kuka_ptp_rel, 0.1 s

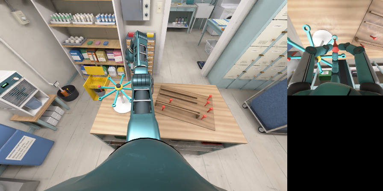R joints -6 74 44 29 -92 136, 699 111 1111, -1 -2 -100, -54 -84 2, 17, tips 0 -16 151, 16 9 152, -14 8 152. Torso joints 673. Base. Head 3 52. Camera 105 4 1561, 62 4 -79, 6 -100 0

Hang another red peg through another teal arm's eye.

PTP_REL {A1 0.04, A2 -0.76, A3 0.28, A4 0.05, A5 0.41, A6 -0.24}
GRIP(2.2)
